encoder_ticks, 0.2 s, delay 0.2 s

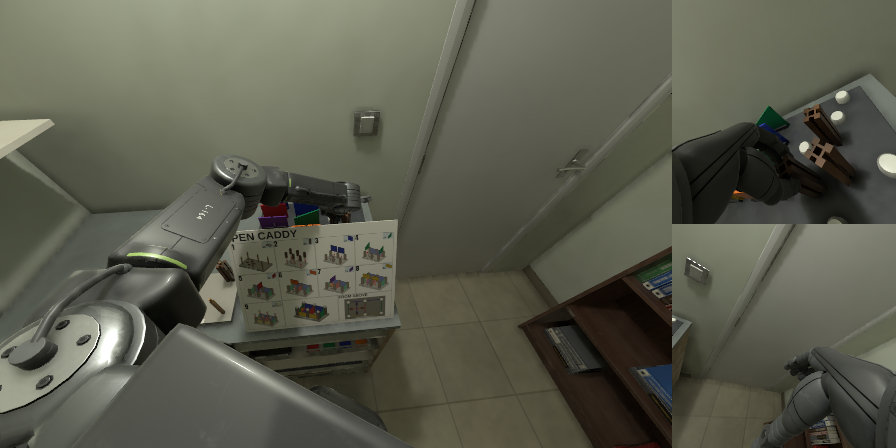R joints -22 134 45 94 111 -69 36, 525 -266 563, 0 0 -100, 100 0 0, 81, tips 13 -10 103, 18 89 104, 3 90 105, -11 90 102, -24 88 86. L joints 80 27 -115 69 53 -71 115, 624 249 89, 0 0 -100, -57 -82 0, 19, tips 13 -24 104, 20 -55 105, 5 -56 105, -8 -34 50, -18 -34 45. Torso joints 931. Base. Head 23 49. Camera 127 30 678, 61 26 -75, 39 -92 0
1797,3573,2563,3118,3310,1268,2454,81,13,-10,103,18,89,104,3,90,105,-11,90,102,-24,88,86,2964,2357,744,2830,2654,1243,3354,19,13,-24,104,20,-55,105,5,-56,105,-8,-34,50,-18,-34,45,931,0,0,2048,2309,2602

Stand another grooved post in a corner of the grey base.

1798,3573,2563,3118,3310,1268,2454,81,13,-10,103,18,89,104,3,90,105,-11,90,102,-24,88,86,3060,2406,733,2933,2699,1188,3344,4,15,-38,100,19,-47,103,5,-49,103,-8,-34,48,-18,-35,43,930,0,0,2048,2309,2602
